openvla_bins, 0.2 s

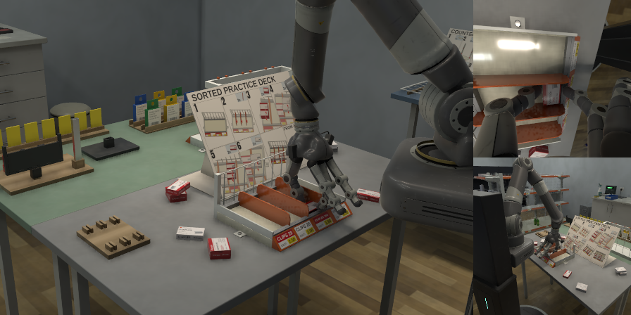R 184 106 1431, 8 97 22, 69 11 -72, 41, tips 0 -33 176, 30 119 162, 0 31 178, -30 115 165. Base. Camera 680, 3 -93 -37

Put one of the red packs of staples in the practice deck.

129 128 128 128 128 128 69 128 128 128 128 128 128 128 128 128 128 130 127 128 128 128
